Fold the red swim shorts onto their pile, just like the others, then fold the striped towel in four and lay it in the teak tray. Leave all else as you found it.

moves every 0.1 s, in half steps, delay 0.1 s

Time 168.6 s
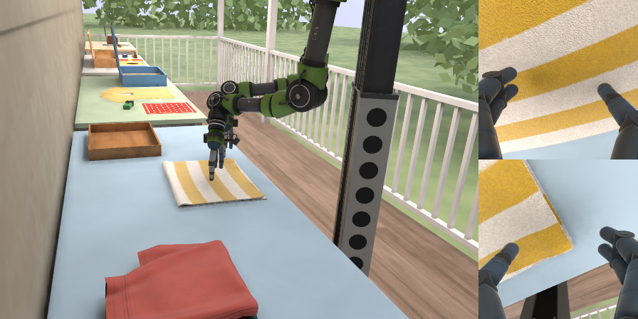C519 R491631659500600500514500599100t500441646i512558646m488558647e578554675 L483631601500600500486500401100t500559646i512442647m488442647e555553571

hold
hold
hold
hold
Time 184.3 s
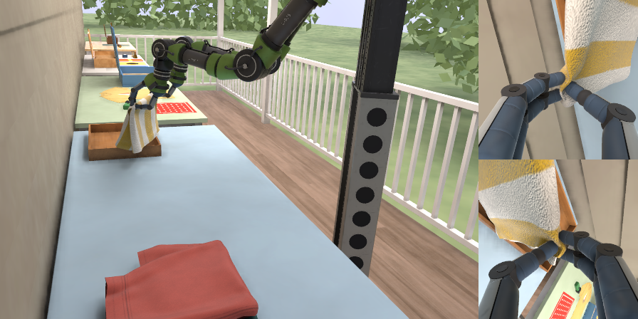C519 R413581692424564512437423510000t500491642i512508646m488507645e530542679 L404581636425565511564576490000t500517643i512500645m488500644e512535592

R488496514 L493498511
R491498509 L497498506500498500500
hold
R498498502
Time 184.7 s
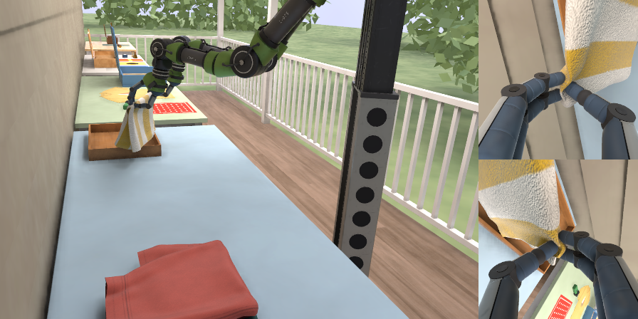C519 R410581695424564510436424509000t500491642i512508646m488507645e527540681 L402581639424565510564576491000t500517643i512500645m488500644e510533594

hold
L502498498
hold
hold
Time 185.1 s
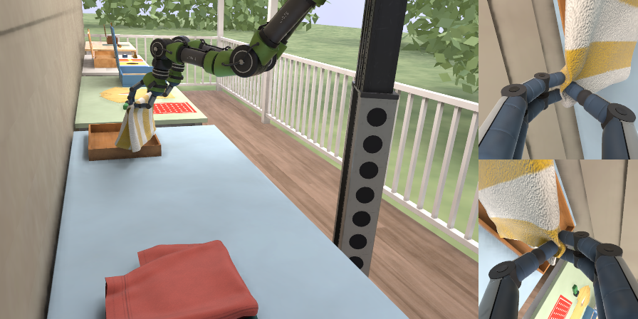C519 R410581695424564510436423509000t500491642i512508646m488507645e527539681 L402581639424565510564576491000t500517643i512500645m488500644e510533594

hold
hold
hold
hold
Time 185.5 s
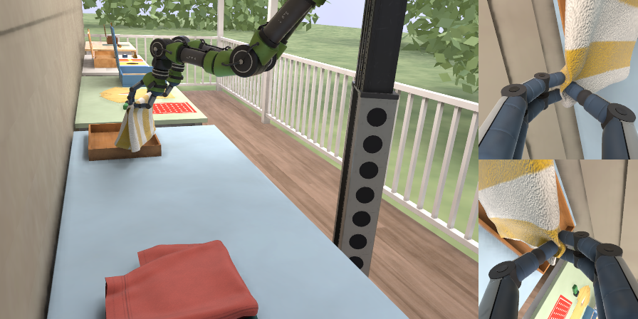C519 R409581695424564510436423509000t500491642i512508646m488507645e527539681 L402581639424565510564576491000t500517643i512500645m488500644e510533594

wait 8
B501498501
B503492505
B506483510
B509474515
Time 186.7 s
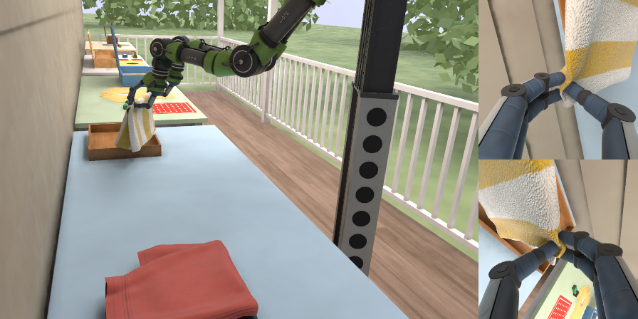C519 R409581695424564510436423509000t500491642i512508646m488507645e526539682 L402581639424565510564576491000t500517643i512500645m488500644e510533595

B512467519
R501500510 B515460523
B518454526
B520448530
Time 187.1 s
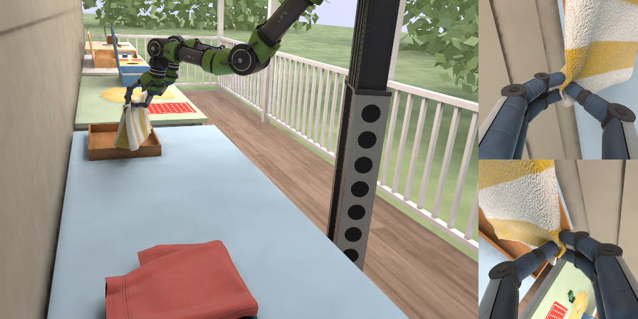C519 R401581699424564505436423505000t500491642i512508646m488507645e517539695 L397581643424565505565576495000t500517643i512500644m488500644e507533607

B522444533
B524439536
B525436537
B526434538
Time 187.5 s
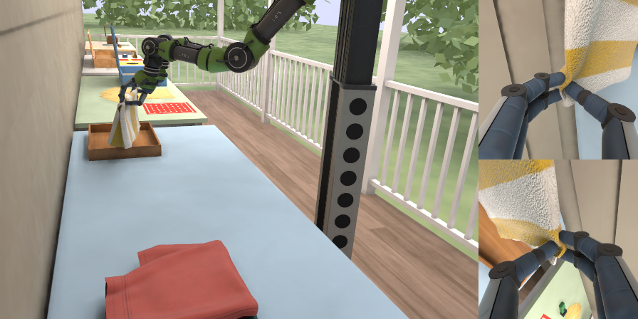C519 R389581705423564499436423499000t500491642i512508646m488507645e507539709 L390581648424565499565576501000t500517643i512500644m488500644e503533620

B526433539
Li500521487 B526433540
B526434539
B526436537
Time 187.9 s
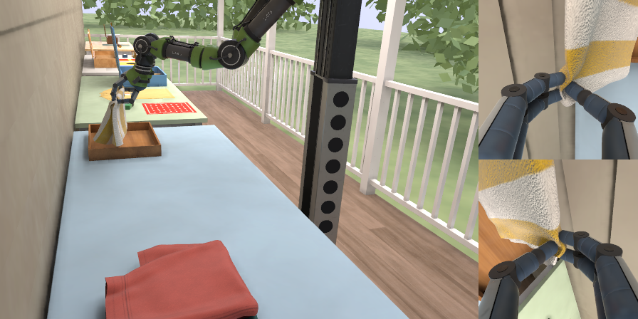C519 R371581711424564489436423491000t500491642i512508646m488506645e485539732 L379581656425565489564576509000t500517643i512500644m488500644e494533644

B524438536
B522442534
B521447531
B519453528
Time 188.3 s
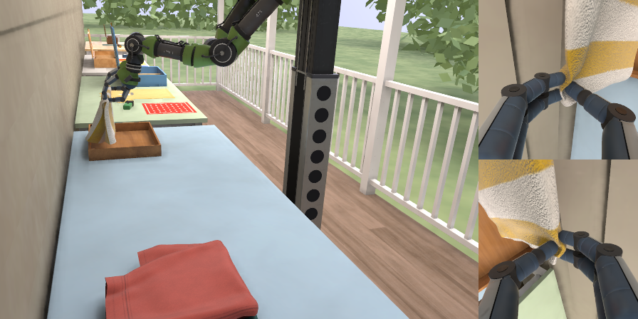C519 R357581714426564482437423486000t500491642i512508646m488506645e471539743 L370581660426565482563576515000t500517643i512500644m488500644e487533656

B516459524
B513465520
B510472516
B507480512
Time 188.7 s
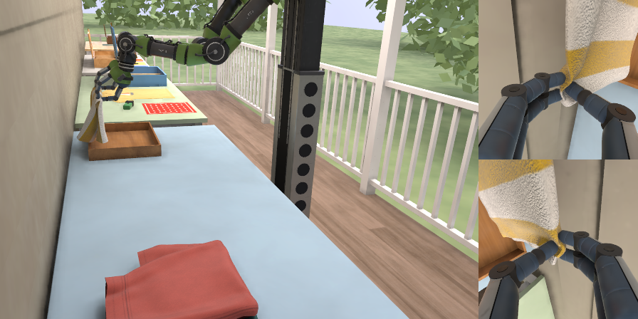C519 R345581716427564477438423481000t500491642i512508646m488506645e458539753 L363581662427565477562576519000t500517643i512500644m488500644e480533667

B504489507
hold
hold
hold
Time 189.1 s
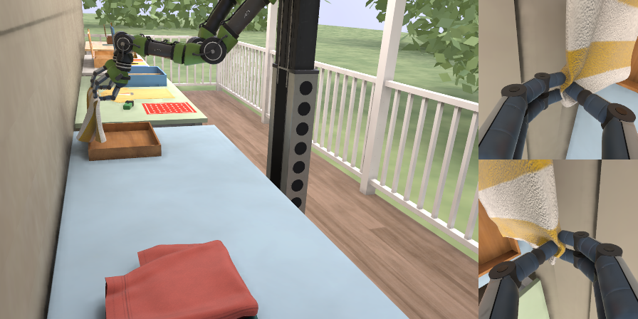C519 R342581716428564475439423480000t500491642i512508646m488506645e454540756 L361581663428565475561576520000t500517643i512500644m488500644e477533670

hold
hold
hold
R501498503
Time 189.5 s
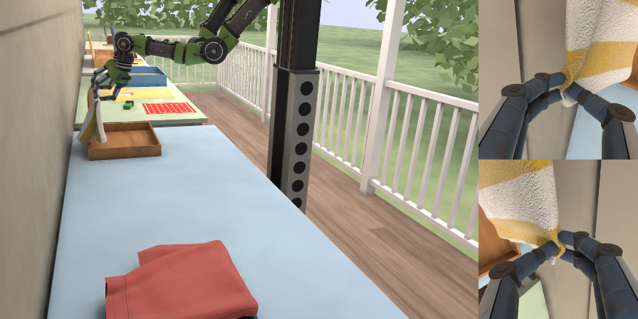C519 R343581715428564475439423480000t500491642i512508646m488506645e454539755 L361581662428565475561576521000t500517643i512500644m488500644e477533670

hold
hold
hold
hold
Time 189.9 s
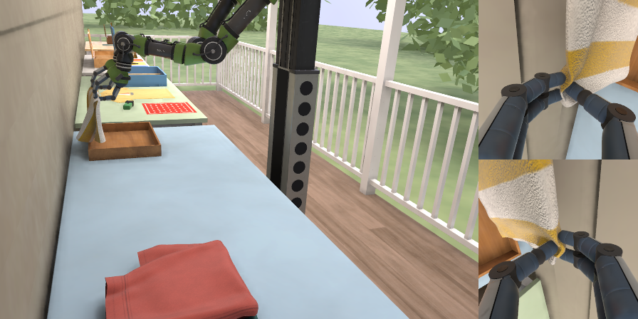C519 R342581716428564475439423480000t500491642i512508646m488506645e454540755 L361581662428565475561576521000t500517643i512500644m488500644e477533670

hold
hold
R502498501
hold
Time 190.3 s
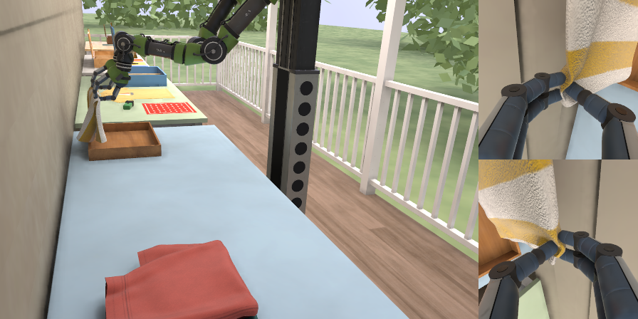C519 R342581716428564475439423480000t500491642i512508646m488506645e454540755 L361581662428565475561576521000t500517643i512500644m488500644e477533670

hold
hold
hold
hold
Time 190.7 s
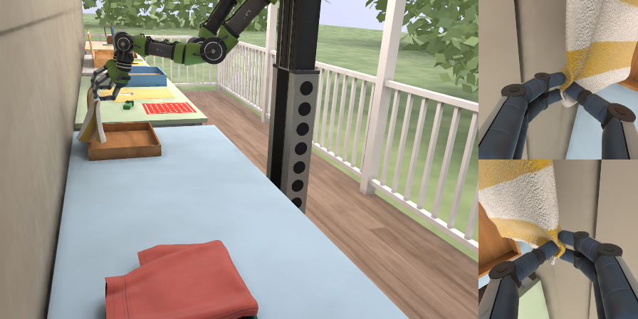C519 R342581716428564475439423480000t500491642i512508646m488506645e454540755 L361581662428565475561576521000t500517643i512500644m488500644e477533670

hold
hold
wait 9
R503498503 L502500501
R502500505500500500500 L501500503
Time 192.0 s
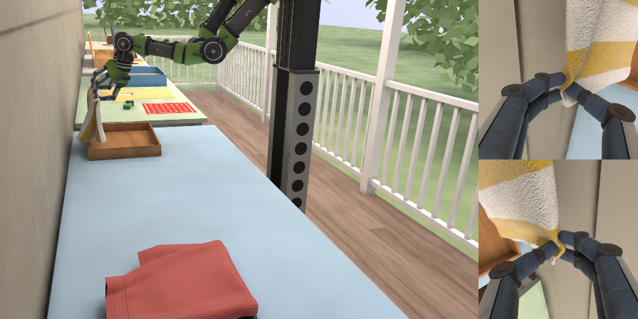C519 R342581716428564475439423480000t500491642i512508646m488506645e454540755 L361581662428565475561576521000t500517643i512500644m488500644e477533670

R502502507 L500502506
R501506511 L499504510
R499510515500502500500 L498508512500502500500
R498514518 L495512515
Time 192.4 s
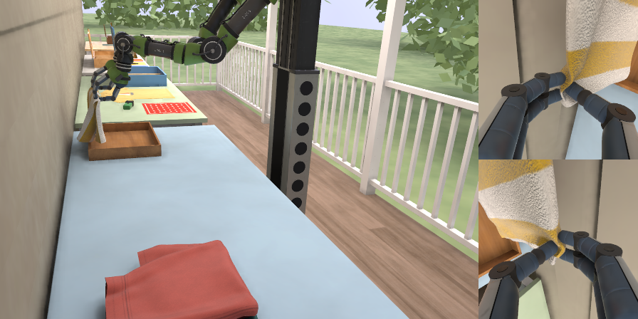C519 R342582717428564475439423480000t500491642i512508646m488506645e454540756 L360582663428565475561576521000t500517643i512500644m488500644e477532670

R497518520 L494518517500504500500
R495522520500502500500 L492522516
R494524517499502502500 L489526513499504502500
R491526514 L484528509
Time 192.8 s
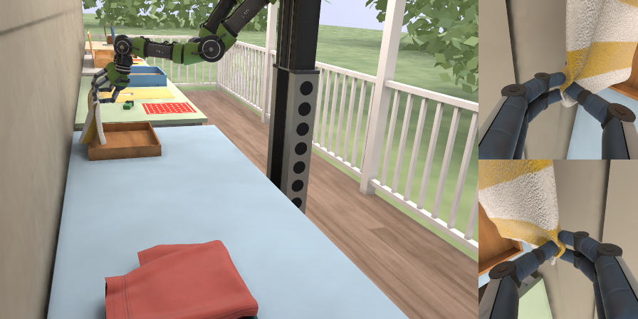C519 R341585720427564476439423481000t500491642i512508646m488506645e454540757 L359585666428565476562576519000t500517643i512500644m488500644e475531671

R487526508501502503500 L482528504499502504500
R484526503501502503500 L479526499
R480526497 L480528495
R482526496 L481526493
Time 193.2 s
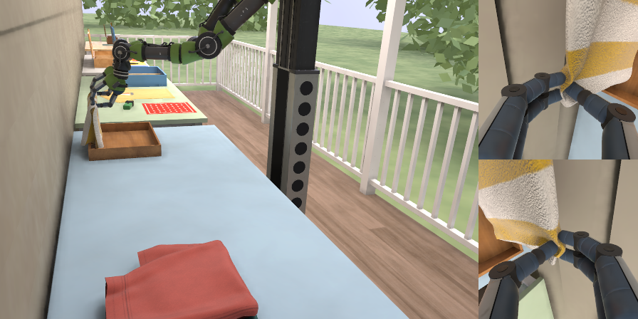C519 R339589721426563477439423482000t500491642i512508646m488506645e452539757 L355589667426564477561577518000t500517643i512500644m488500644e472528672

R492526497499500502500 L493528496
R506526502 L507526498
R520526505 L522526503
R527524507500500500500 L530522506
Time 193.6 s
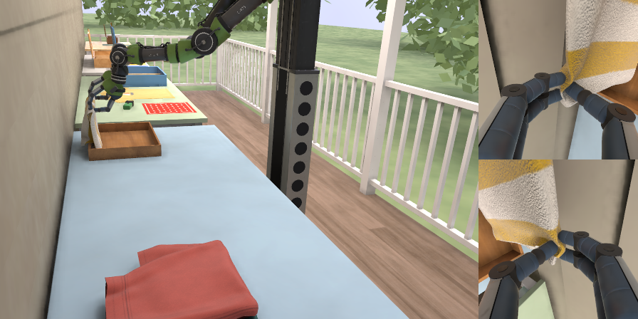C519 R337594721426563477440422482000t500491642i512508646m488506645e451538757 L354594667426564477561577518000t500517643i512500644m488500644e469525672

R533520509501500498500 L533520507501502498500
R535520510 L533520507
R533518509501500496500 L533520509501500496500
R530520510501498496500 L533520509
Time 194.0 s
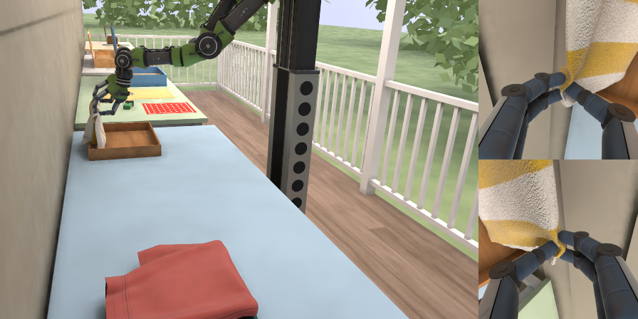C519 R342598722426563478439423482000t500491642i512508646m488506645e454540758 L358598668427564477562577518000t500517643i512500644m488500644e472529672

R530522510501498496500 L531520509501500496500
R530522510501498496500 L531522509501500496500
R531522509502500494500 L531522509501500496500
R531522509502500494500 L532522507502500494500
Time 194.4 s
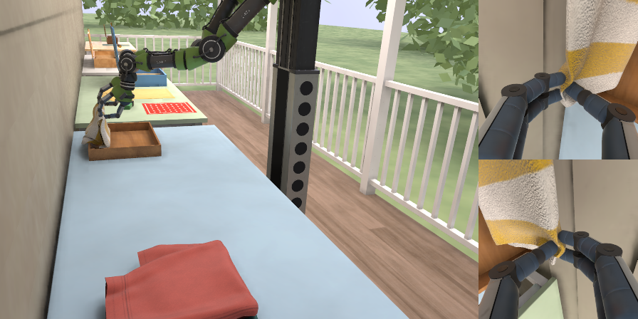C519 R346602724428565478437424481000t500491643i512508646m488506645e458542759 L363601670428566478563575519000t500517643i512500644m488500644e476532673

R529522508502500494500 L532524507502500494500
R529524508502500494500 L530522506502500494500
R529524508502500494500 L529524508502500494500
R529524508503498492500 L529524508502500494500
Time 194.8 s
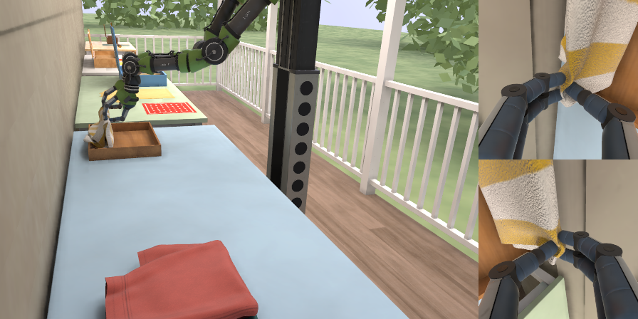C519 R351606725430568478435427481000t500491643i512508646m488506645e460544760 L367605671430568478565573519000t500517643i512500644m488500644e479534673

R528524510503498492500 L529524508502500494500
R528524510503498492500 L530524506503500492500
R528524510503500492500 L530524506503500492500
R529524508503500492500 L530524506503500492500
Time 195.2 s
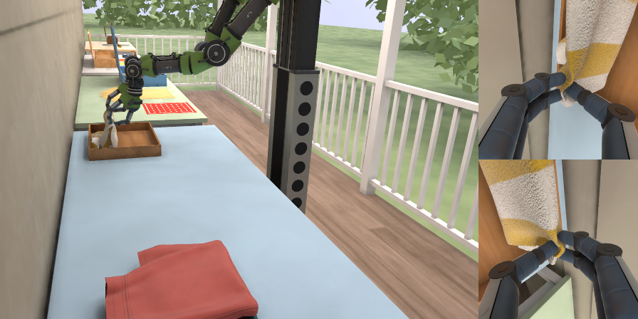C519 R355610727433571479432430480000t500491643i512508646m488506645e463545760 L372610673433571479568570520000t500517643i512500644m488500644e481535673

R527524507503500492500 L529524508503500492500
R527524507503500492500 L529524508503500492500
R526522509503500492500 L529524508503500492500
R528524510503498492500 L529524508503500492500
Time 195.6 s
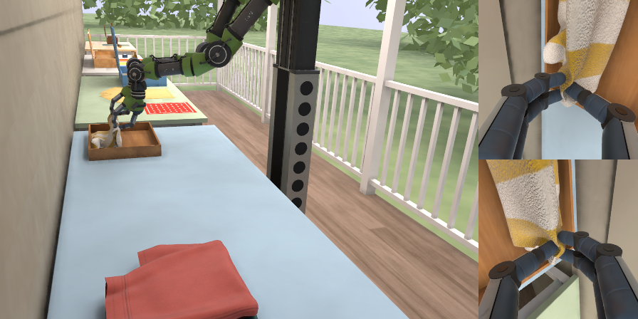C519 R359615728436574480429433479000t500491643i512508646m488506645e464546761 L376614674436574480571567521000t500517643i512500644m488500644e482536673

R528524510503498492500 L529524508503500492500
R529524508503498491500 L529524508503500492500
R529524508503500491500 L530524506503500491500
R529524508503500491500 L530524506503500491500
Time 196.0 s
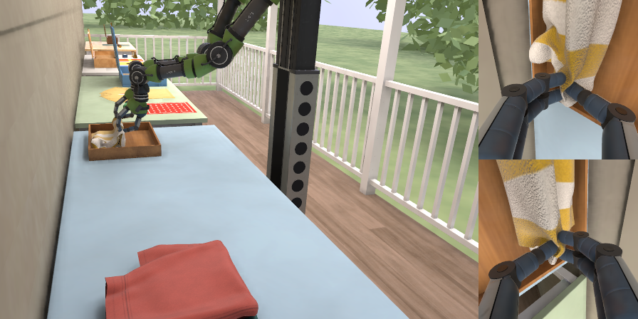C519 R363618729439577481426436478000t500491643i512508646m488506645e465546761 L380618675439577481573564522000t500517643i512500644m488500644e483537674

R527524507503500491500 L529524508503500491500
R526522509503500491500 L529524508503498491500
R526522509503498491500 L527524507503498491500
R528524510504498489500 L528524505504500489500
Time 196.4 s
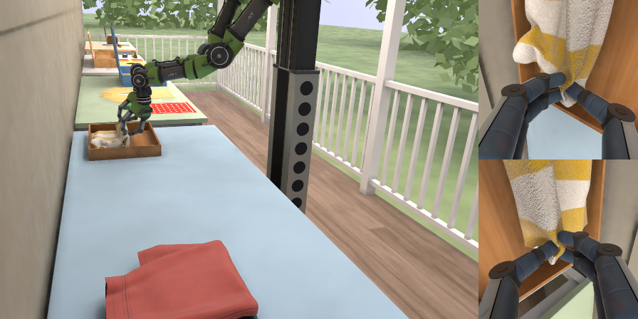C519 R368623730443581482423441477000t500491643i512508646m488506645e466547762 L384622677443581483577559524000t500517643i512500644m488501644e484537674

R529524508504498489500 L529524508504500489500
R529524508504500489500 L529522508504500489500
R529522508503500491500 L531522509501500490500
R531522509503500491500 L530522506501500490500
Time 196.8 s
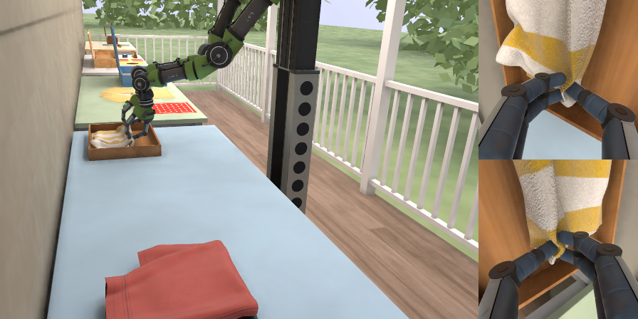C519 R371626732448584484420445476000t500491643i512508646m488506645e466547762 L388626678448584484580555525000t500517643i512501644m488501644e483537674

R531522509503500491500 L532522507503500491500
R530522510503500491500 L532522507503500491500
R530520510503500491500 L531520509503500491500m500520488
R528518510503498491500 L531518509503500491500
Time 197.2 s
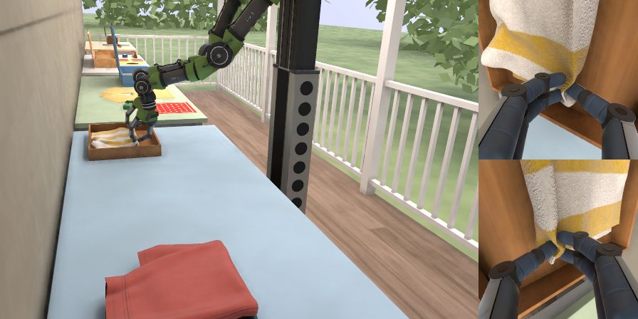C519 R376630733452586485417450475000t500490643i512508646m488506645e467547762 L393630679452586485583550525000t500517643i512501644m488501644e483537674

R526516509503498491500 L529516508503500492500
R525516507 L528516505503500492500
R523512506502500494500 L524512504502500494500
R520510505502500494500 L520510505502500494500
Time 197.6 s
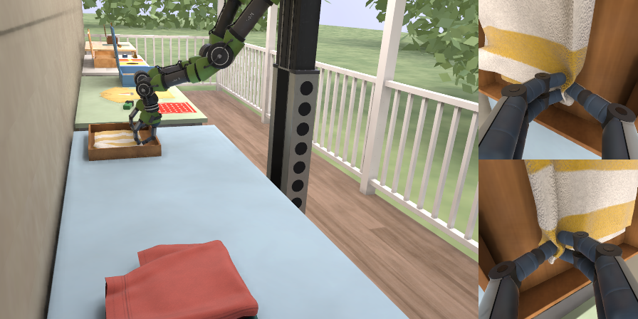C519 R380633734456589486415454474000t500490643i512507646m488506645e468547762 L397633681456589486585546526000t500517643i512501644m488501644e484538674

R513506505 L516506503
R509504503 L512504502
L508502501501500498500
R508502503 L506502500
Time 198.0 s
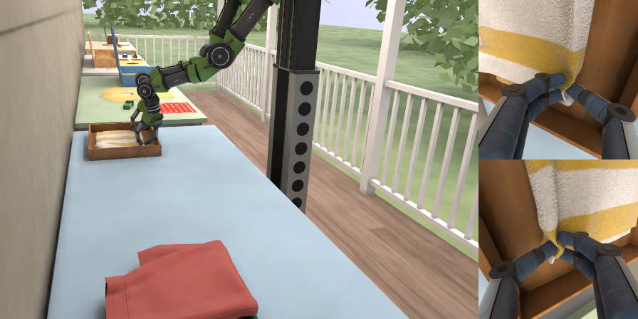C519 R382634735458590487414456474000t500490643i512507646m488506645e468548762 L398634681458590487586544526000t500517643i512501644m488501644e485538674

hold
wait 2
R506500502 L504498499
R506498502501500498500 L506496500501500498500
R508494503501500496500 L508492501
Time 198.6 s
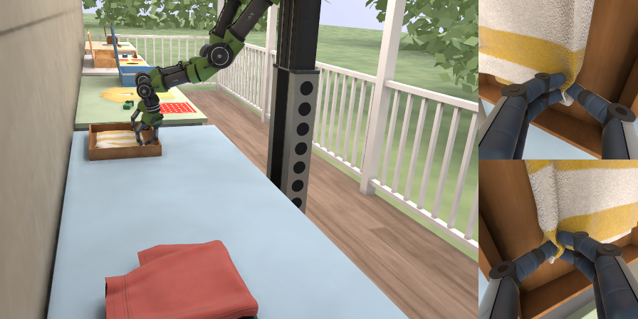C519 R382634735458590487414456474000t500490643i512507646m488506645e468548762 L399634681458590487586544527000t500517643i512501644m488501644e484538674

R508490503 L508488501501500496500
R510486501502498494500 L510486501502500494500
R510486501502498494500 L511484499502500494500
R512486502503500492500 L515486501502500494500
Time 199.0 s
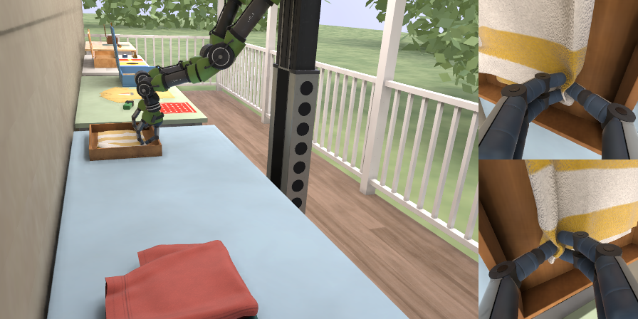C519 R383633735460591488413458473000t500490643i512507646m488506645e469548762 L400632682460591488587542527000t500517643i512501644m488501644e485538674

R512486502502500494500 L516486501500500494500
R514488503502500494500 L518488502500500494500
R516490503502500494500 L518488504502500494500
R516492503 L518490504502500494500
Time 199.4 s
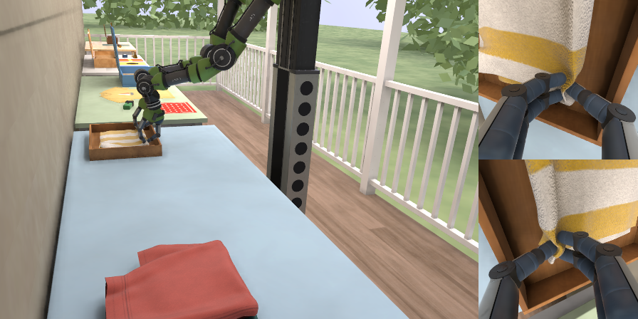C519 R385631736463592489412462473000t500490643i512507646m488506645e469548762 L402631682463592488588538527000t500517643i512501644m488501643e486539674

R516492503501500496500 L516492503
R511494504 L515494501
R509496503501498496500 L512496502501500498500
L508498501
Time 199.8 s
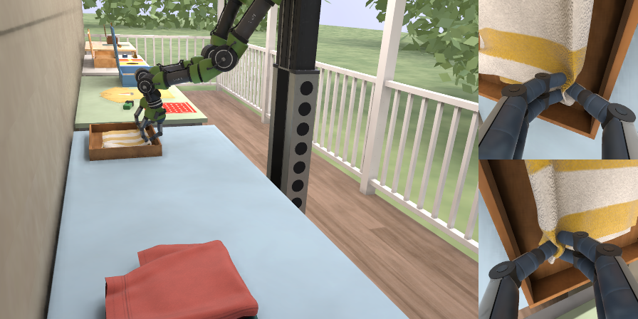C519 R387631736465593489411463473000t500490643i512507646m488506645e470548763 L404630683465593489589537527000t500517643i512501644m488501643e488540674

hold
hold
hold
R502496501499500502500 L501496498
R500492500 L499494497499500502500
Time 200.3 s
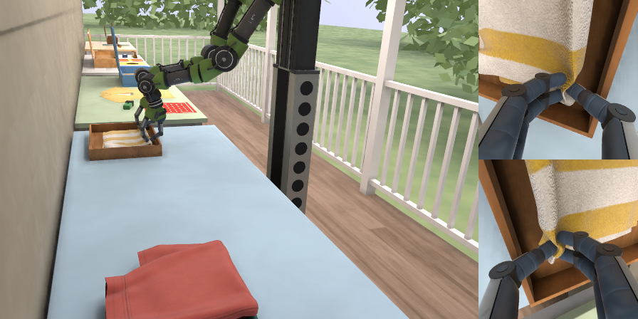C519 R387631736466593489411464472000t500490643i512507646m488506645e470548763 L404630683466593489589536528000t500517643i512501644m488501643e488540674

R496488499499500504500 L497488497499500504500
R492484497498500506500 L493486496498500506500
R489480496499500508500 L489480494497502508500
R485476495499500510500 L485476495497502509500
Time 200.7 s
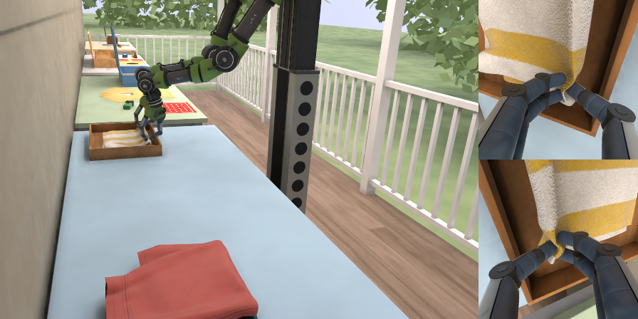C519 R386629736464592489412462473000t500490643i512507646m488506645e471549763 L403628682463592489588538527000t500517643i512501644m488501643e489541674

R481472493498500512500 L481470493496502511500
R477466494495500513500 L477468492495500513500
R475462493495500515500 L474462491495500515500
R471458492494500517500 L470458490496500518500
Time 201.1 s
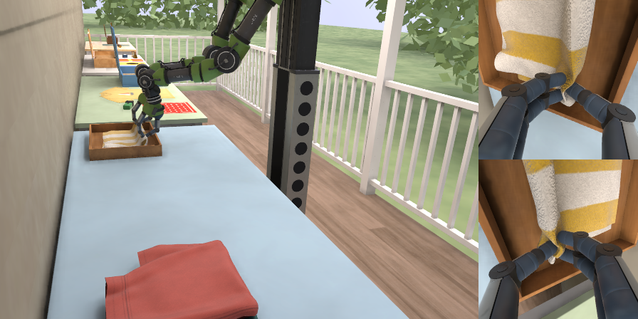C519 R382624735457589487414455474000t500490643i512507646m488506645e472549763 L399623681457589487586545526000t500517643i512501644m488501644e491542674

R467454491494500517500 L466454488496500518500
R465450490496500518500 L464450488493500519500
R462448489495500520500 L462448487493500519500
R462446487495500520500 L460448486493500519500
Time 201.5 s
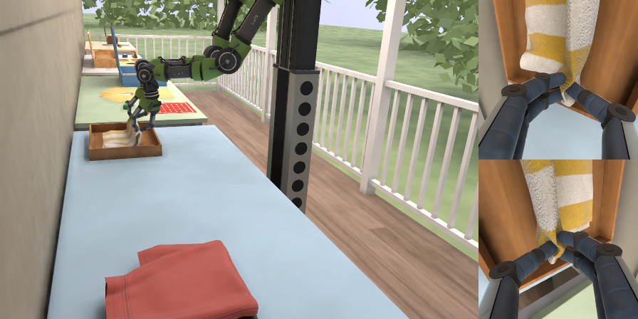C519 R377618734450585485418448475000t500491643i512507646m488506645e473549764 L394617680450585485582552525000t500517643i512501644m488501644e492542674

R462446487493500519500 L460448486493500519500
R462446487493500519500 L460446486495500520500
R460446486493500519500 L461446484495500520500
R460446486495500520500 L461446484495500520500
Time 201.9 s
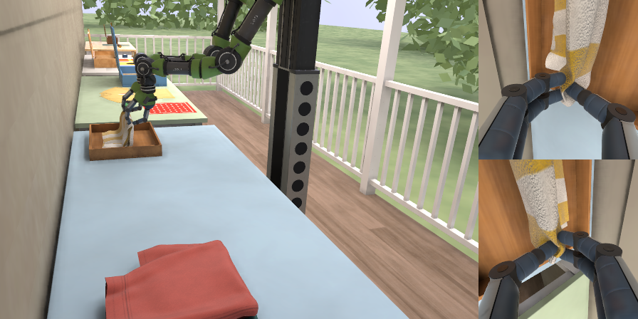C519 R371609732442579482424439477000t500491643i512508646m488506645e472549764 L387609678442579482576561523000t500517643i512500644m488501644e492542674

R460448486496500518500 L461448484494500517500
R460448486496500518500 L460448486494500517500
R460448488494500517500 L460448486494500517500
R460446488494500517500 L461448484495500515500
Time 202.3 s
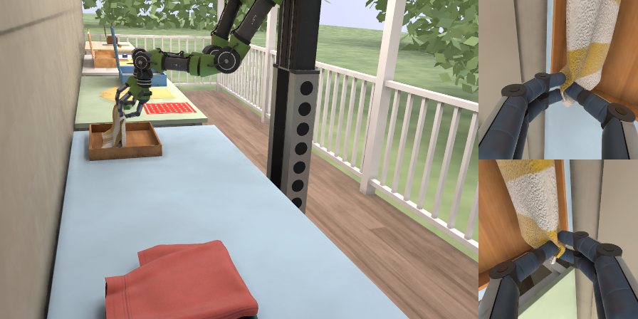C519 R363600729434572480431431479000t500491643i512508646m488507645e470548763 L379599675434572480569569521000t500517643i512500644m488501644e490542673

R462446489495500515500 L461448484495500515500
R462446487497500516500 L461448484495500515500
R460448486497500514500 L460448486495500515500
R458448486497500514500 L458448486497500514500i500521487
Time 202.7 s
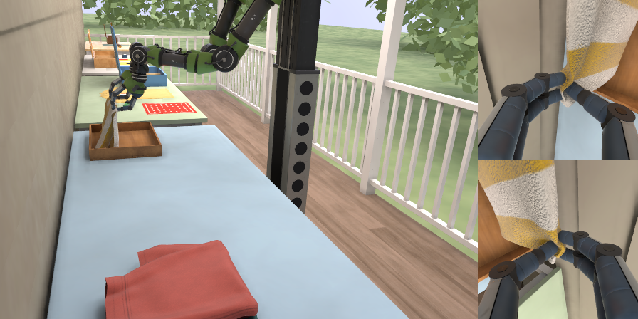C519 R357593727429567479436426481000t500491643i512508646m488507645e469548762 L374592673429567478564574519000t500517643i512500644m488501644e489541673

R457452485495500513500 L457452485497500514500
R455456484495500513500 L453456482495500513500
R451458483496500511500 L450460481496502511500
R449462482496500511500 L448464480496502511500
